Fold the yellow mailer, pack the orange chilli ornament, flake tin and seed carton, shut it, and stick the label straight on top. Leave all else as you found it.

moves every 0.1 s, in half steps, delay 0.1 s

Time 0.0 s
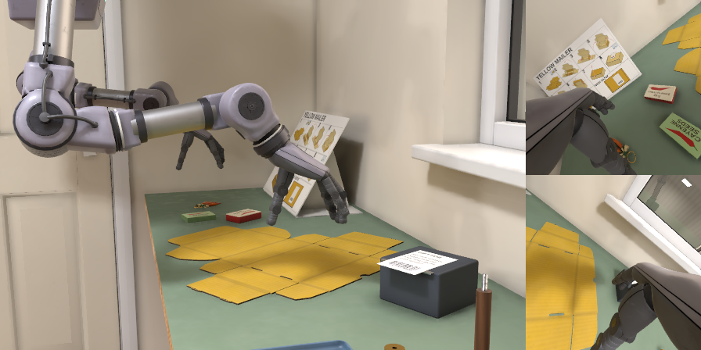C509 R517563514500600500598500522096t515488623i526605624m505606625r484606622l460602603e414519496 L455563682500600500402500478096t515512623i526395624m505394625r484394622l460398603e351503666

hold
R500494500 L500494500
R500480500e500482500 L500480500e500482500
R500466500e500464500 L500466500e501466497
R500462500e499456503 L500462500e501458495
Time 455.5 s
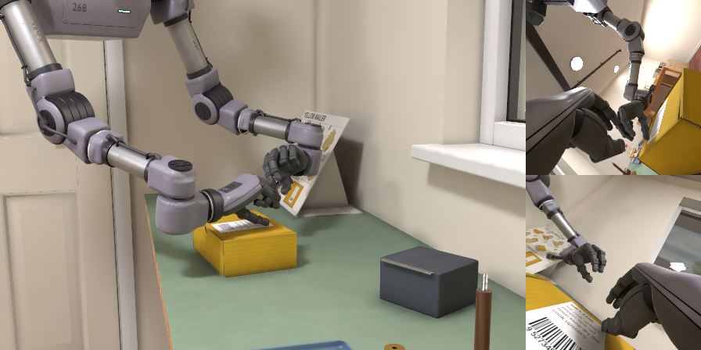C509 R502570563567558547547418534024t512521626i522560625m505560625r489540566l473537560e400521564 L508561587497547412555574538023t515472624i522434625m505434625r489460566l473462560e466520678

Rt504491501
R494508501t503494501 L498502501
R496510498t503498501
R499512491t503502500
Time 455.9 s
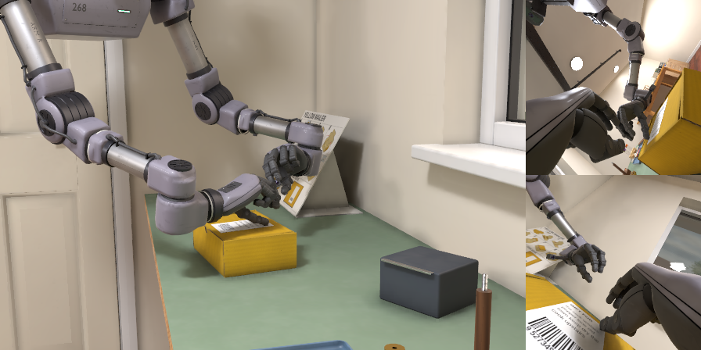C509 R502570563567558547547418534023t515522626i522560625m505560625r489540566l473537560e400521564 L508561587497547412555574538023t515472624i522434625m505434625r489460566l473462560e466520678

R500512488t503503500
R501510486t501503500
R502506485500502500500
R503502482500504500500t499500500
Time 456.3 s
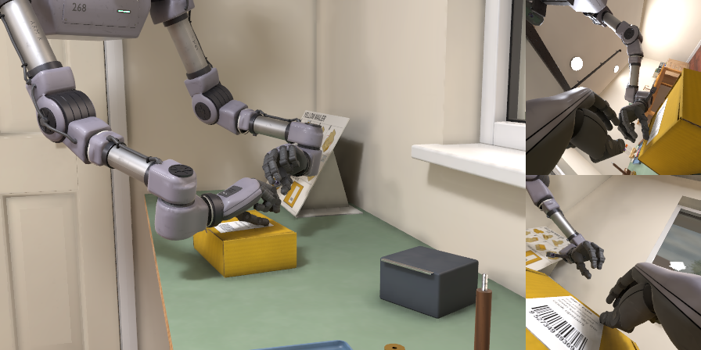C509 R502571560567558547547418533015t519529626i522560625m505560625r489540566l473537560e402520560 L508561587498547412555574538023t515472624i522434625m505434625r489460566l473462560e466520678

R501502483t498500500
R501500483500502500500t498501499
R502500485500504500500t497502499
R503500486t498504499
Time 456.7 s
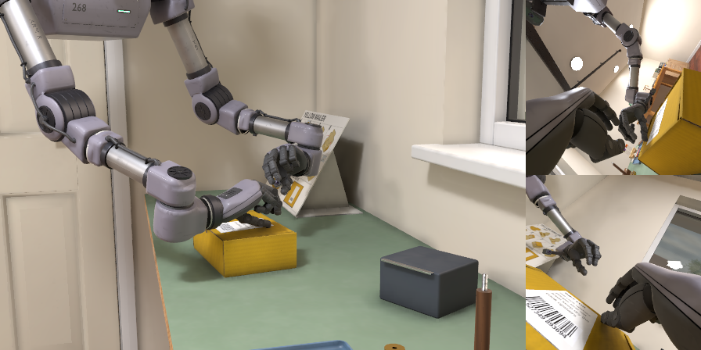C509 R503571556568558545548418532014t517530626i522560625m505560625r489540566l473537560e402519558 L508561587497547412555574538023t515472624i522434625m505434625r489460566l473462560e466520678

R502500492
hold
hold
hold
hold
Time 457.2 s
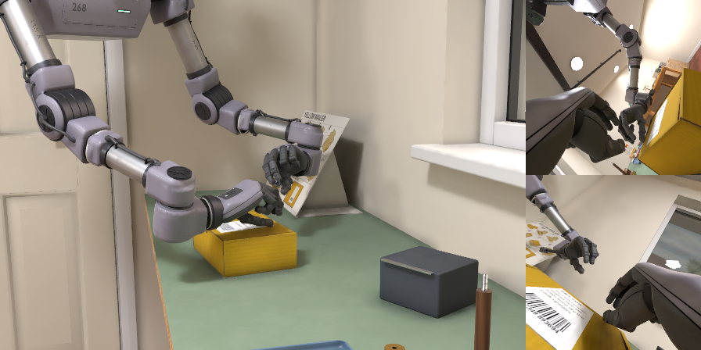C509 R503571555568558545548418532011t515534625i522560625m505560625r489540566l473537560e402519556 L508561587497547412555574538023t515472624i522434625m505434625r489460566l473462560e466520678

R487482482t500499499i500501500m500501500 L492474502t500502500i500497500m500498500
R473464467t500496499i500505500m500505500 L487448506
R465456458t500495500 L480436510t500506500i501494500m500494500
R466456460t500499500i500501500m500501500 L480436510t500508500i501493500m500492500
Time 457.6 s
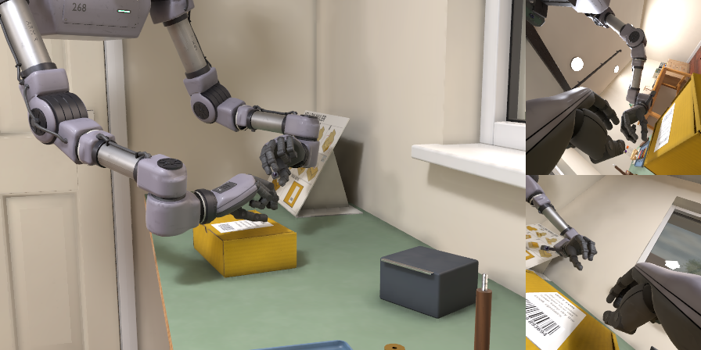C509 R499567551568558545549419532015t515532624i522562625m505562625r489540566l473537560e398521557 L507554588498548412555574539027t515474624i522432625m505432625r489460566l473462560e465520682

R467454457t500497500i500503500m500502500 L481436511t500510500i501490500m500490500
R465454458t500495500i501505500m500505500 L479438512t500511500i501489500m500489500
R466450455t500491500i501509500m500509500 L477438516t500512500i501489500m500489500
R466450455t500489500i501511500m500511500 L477438516t500511500i501490500m500490500
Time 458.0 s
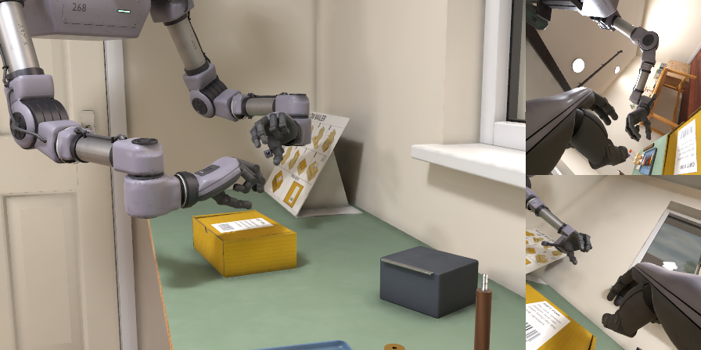C509 R492557542568558545549419532024t515527624i522567625m505567625r489540566l473537560e390523556 L502541590498548412555574539050t515485624i523420625m505420625r489460566l473462560e463516692

R467450457t500488500i501511500m500512500 L479440515
R464452456t500488500i501511500m500512500 L479444512
R463452454t500488500i501511500m500511500 L486464508
R465454458t500490500i501509500m500509500
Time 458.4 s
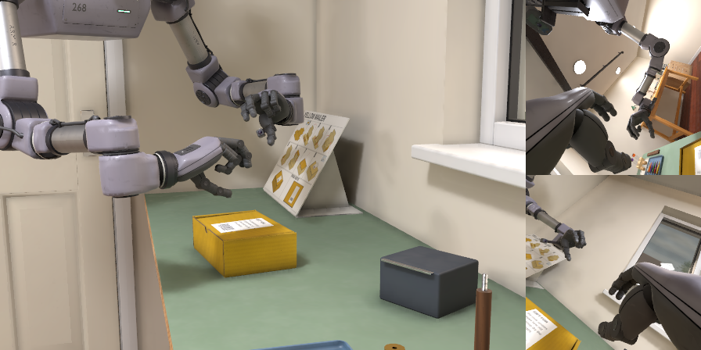C509 R485547533568558545549419532052t515513624i524580625m505581625r489540566l473537560e381524550 L498529593498548412555574539067t515494624i524412625m505412625r489460566l473462560e464509704

R478468471t500494500
Ri500503500 L500502500
hold
hold
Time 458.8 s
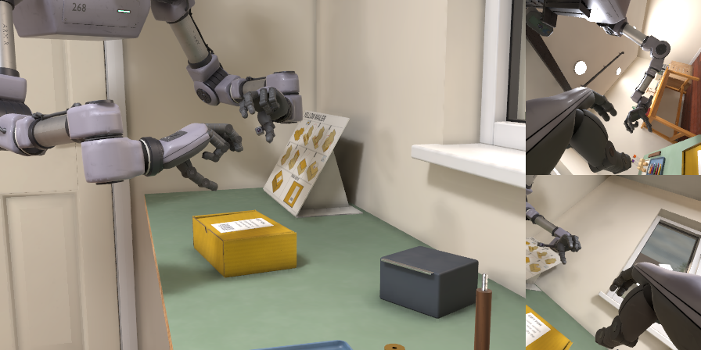C509 R481541528568558545549419532067t515506624i524588625m505588625r489540566l473537560e376523546 L498528594497547412555574539067t515494624i524412625m505412625r489460566l473462560e465508705

hold
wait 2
L503500501
hold
L503498501
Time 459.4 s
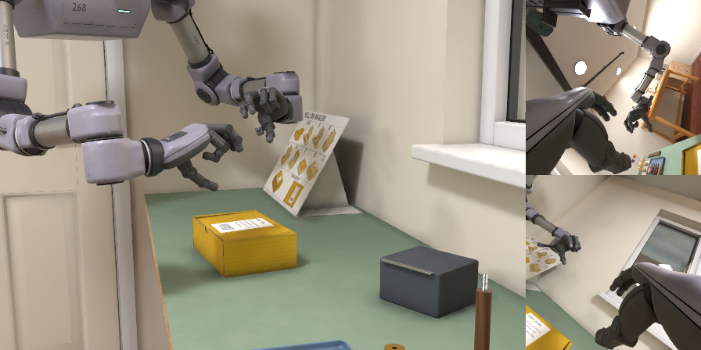C509 R481541528568558545548418532067t515505624i524588625m505588625r489540566l473537560e376523546 L498528594498547412555574539067t515494624i524412625m505412625r489460566l473462560e465508705

hold
hold
hold
hold
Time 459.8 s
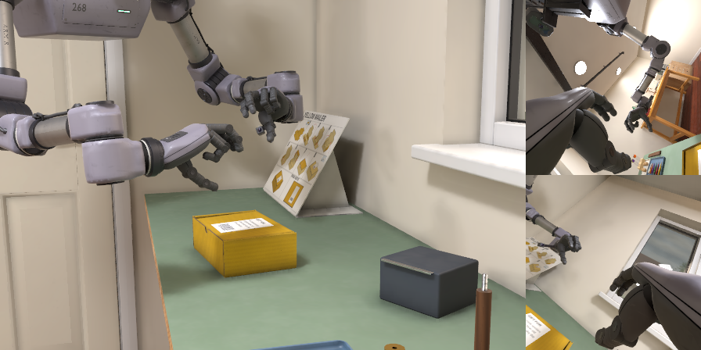C509 R481541528568558545548418532067t515505624i524588625m505588625r489540566l473537560e376523546 L498528594497547412555574538067t515494624i524412625m505412625r489460566l473462560e465508705

hold
hold
hold
hold
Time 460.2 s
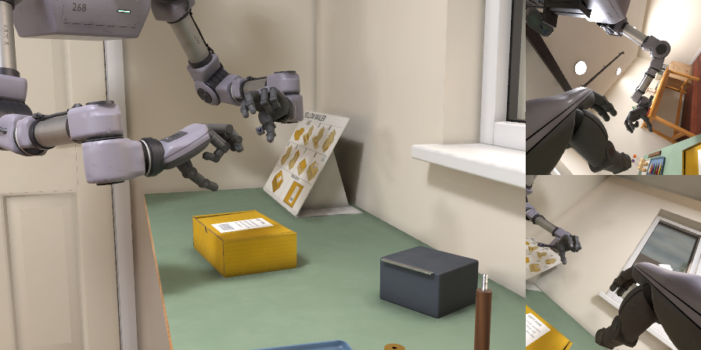C509 R481541528568558545548418532067t515505624i524588625m505588625r489540566l473537560e376523546 L498528594497547412555574538067t515494624i524412625m505412625r489460566l473462560e465508705

hold
hold
hold
hold
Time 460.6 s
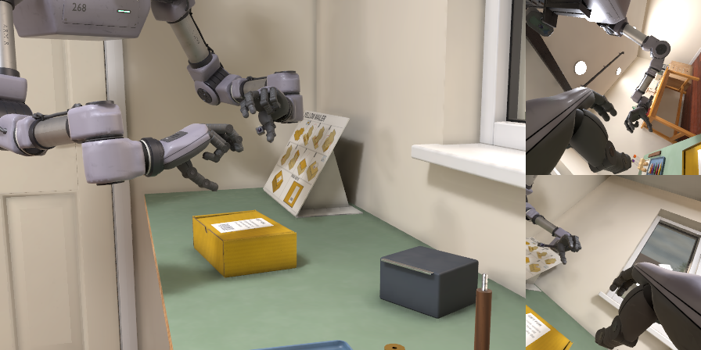C509 R481541528568558545548418532067t515505624i524588625m505588625r489540566l473537560e376523546 L498528594497547412555574538067t515494624i524412625m505412625r489460566l473462560e465508705

done
